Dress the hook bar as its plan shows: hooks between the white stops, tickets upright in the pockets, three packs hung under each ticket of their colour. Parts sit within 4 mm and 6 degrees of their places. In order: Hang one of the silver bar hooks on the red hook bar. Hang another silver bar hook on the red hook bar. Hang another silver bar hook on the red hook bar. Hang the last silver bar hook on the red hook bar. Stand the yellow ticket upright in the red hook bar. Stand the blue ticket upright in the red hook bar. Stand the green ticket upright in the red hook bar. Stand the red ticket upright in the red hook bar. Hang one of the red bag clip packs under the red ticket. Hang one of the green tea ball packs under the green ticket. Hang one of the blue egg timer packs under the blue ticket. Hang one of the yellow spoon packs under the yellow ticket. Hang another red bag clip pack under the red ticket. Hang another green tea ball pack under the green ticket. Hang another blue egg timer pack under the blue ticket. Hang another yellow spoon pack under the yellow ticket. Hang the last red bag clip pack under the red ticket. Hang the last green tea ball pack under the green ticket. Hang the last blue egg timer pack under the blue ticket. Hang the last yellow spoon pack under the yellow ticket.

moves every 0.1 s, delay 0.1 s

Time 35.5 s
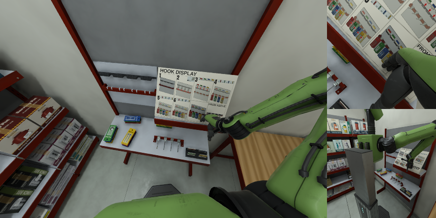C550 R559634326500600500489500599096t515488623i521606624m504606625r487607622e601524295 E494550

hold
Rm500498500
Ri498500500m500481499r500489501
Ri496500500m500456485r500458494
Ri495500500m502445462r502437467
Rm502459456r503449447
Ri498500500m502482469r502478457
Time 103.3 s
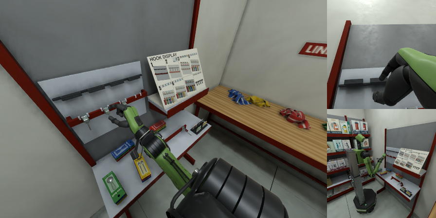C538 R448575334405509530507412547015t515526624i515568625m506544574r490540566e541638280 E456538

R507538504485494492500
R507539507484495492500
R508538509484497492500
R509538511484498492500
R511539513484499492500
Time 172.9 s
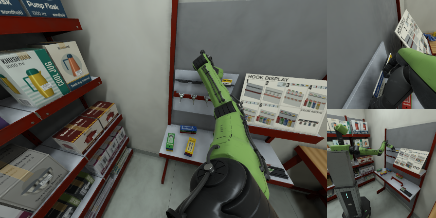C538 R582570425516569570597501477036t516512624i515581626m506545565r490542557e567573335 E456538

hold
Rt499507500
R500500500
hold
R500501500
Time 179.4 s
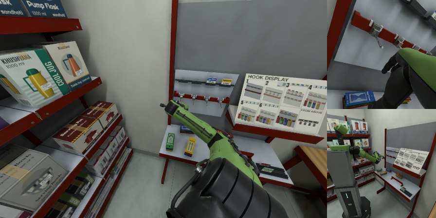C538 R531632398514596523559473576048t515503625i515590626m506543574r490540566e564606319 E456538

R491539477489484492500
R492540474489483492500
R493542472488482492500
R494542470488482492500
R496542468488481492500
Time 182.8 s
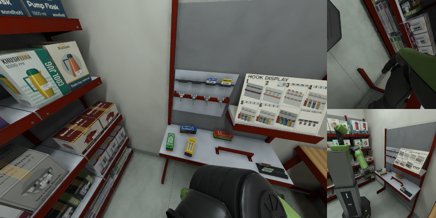C538 R542707301535585540407533514048t515503625i515590626m506543574r490540566e591610247 E456538

R500500500
hold
hold
R500498500
R500492500e500492500
R500484500e500484500
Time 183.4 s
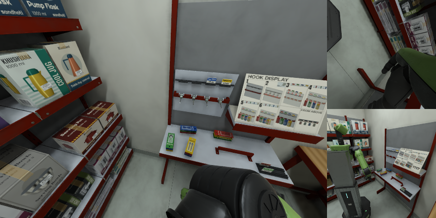C538 R542707301536585539407533514048t515503625i515590626m506543574r490540566e591610247 E456538

R500477500e501478500
R500473499e503475501
R500473499e503474501
R500476500e501477500
R500478500e500478500
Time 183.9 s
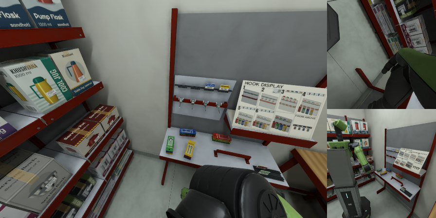C538 R542706301535585539406533514048t515503625i515590626m506543574r490540566e592609247 E456538

R500479500e500479500
R500480500e499480499
R500485500e496483498
hold
hold
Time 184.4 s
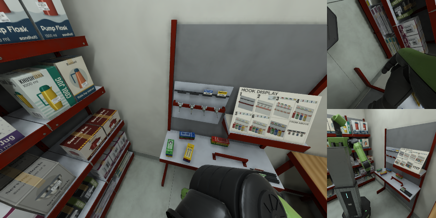C538 R542708301536585540407533514048t515503625i515590626m506543574r490540566e591610247 E456538

hold
R500499500
hold
hold
B500500504
B500500511
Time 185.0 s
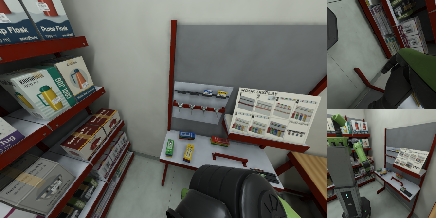C538 R542707301535585540407533514048t515503625i515590626m506543574r490540566e591610247 E456538

B500500521
B500500530
B500500538
R499499500 B500500546
B500500553
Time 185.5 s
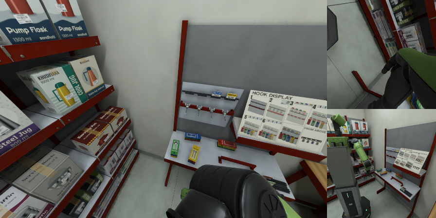C538 R542707300535585539407533514048t515503625i515590626m506543574r490540566e591610248 E456538

B500500560
B500500566
R499500501 B500500572
B500500576
R499500500 B500500579
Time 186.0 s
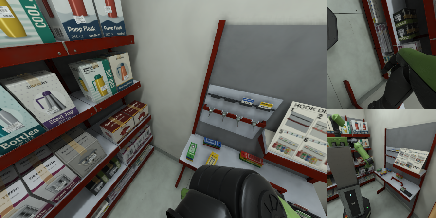C538 R542707301535585540406533514048t515503625i515590626m506543574r490540566e590610249 E456538

R500500499500499500500 B500500581
B500500583
R500500500500500500500 B500500584
B500500584
B500500582
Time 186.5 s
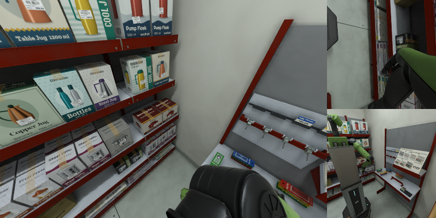C538 R542707301535585540406533513048t515503625i515590626m506543574r490540566e590610249 E456538

B500500580
B500500577
B500500572
B500500567
B500500561
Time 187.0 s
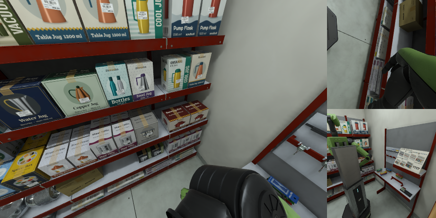C538 R542707301535585540406533513048t515503625i515590626m506543574r490540566e590610249 E456538

B500500555
B500500548
B500500540
B500500531
B500500523
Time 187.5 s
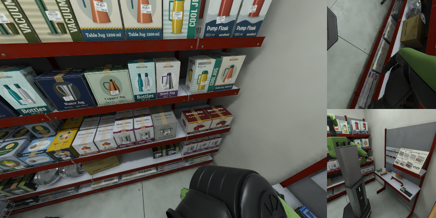C538 R542707301535585540406533513048t515503625i515590626m506543574r490540566e591610247 E456538

R501500499 B500500514
hold
B496500500
B488500499
B479500499
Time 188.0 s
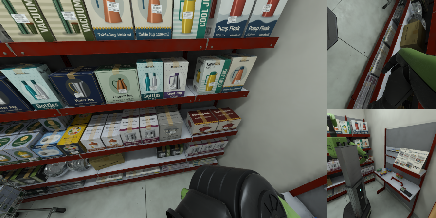C538 R542707300535585540407533513048t515503625i515590626m506543574r490540566e593610245 E456538

B470500499
R502499498 B463500499
B456500500
B449500500
B443500500
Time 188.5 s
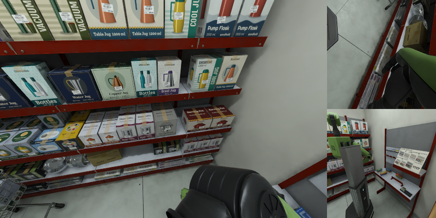C538 R542707300535585540406533513048t515503625i515590626m506543574r490540566e594610244 E456538

B438500500
B434500500
B431500499
B429500499
B428500500
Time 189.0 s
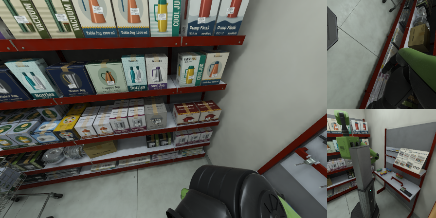C538 R542707300535585540406533513048t515503625i515590626m506543574r490540566e594610244 E456538

B428500500
B429500500
B431500500
B434500500
B438500500
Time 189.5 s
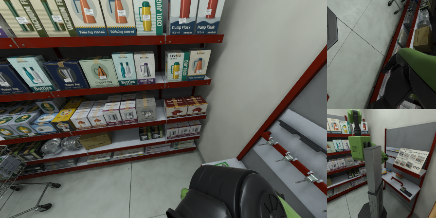C538 R542707301535585540406533513048t515503625i515590626m506543574r490540566e591610247 E456538

B443500500
B448500500
R499500501 B454500500
B462500500
B470500500
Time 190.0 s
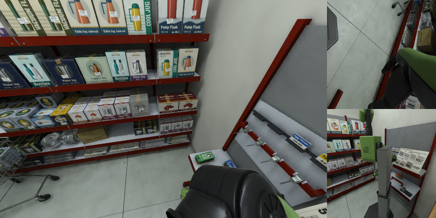C538 R542707301535585540406532513048t515503625i515590626m506543574r490540566e592610246 E456538

B478500500
B486500500
B494500499
B499500496
B501500489
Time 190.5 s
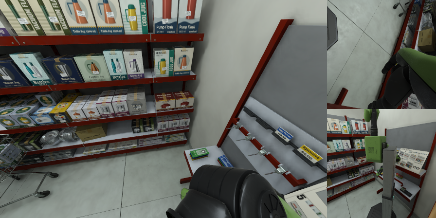C538 R542707301535585540406533513048t515503625i515590626m506543574r490540566e591610247 E456538

B500500480
B500500472
B500500464
R501500499 B500500457
B500500449
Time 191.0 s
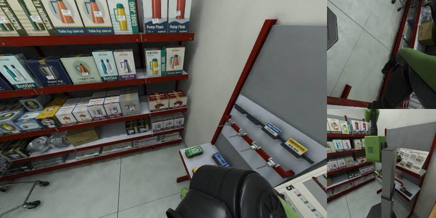C538 R542707301535585540406533513048t515503625i515590626m506543574r490540566e592610245 E456538

B500500443
B500500437
B500500432
B500500427
R500500500500501500500 B500500424
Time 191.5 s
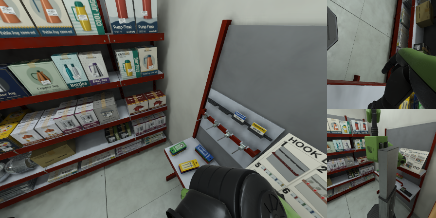C538 R542707301535585540406533513048t515503625i515590626m506543574r490540566e592610244 E456538

R500500500 B500500420
R500500500500500500500 B500500417
B500500416
B500500416
B500500415
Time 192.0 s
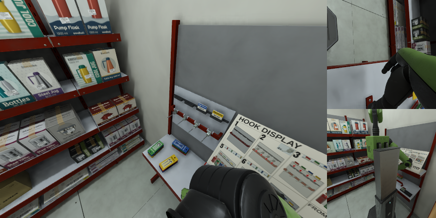C538 R542707300535585539406533514048t515503625i515590626m506543574r490540566e592610244 E456538

B500500416
B500500418
B500500420
B500500424
B500500428
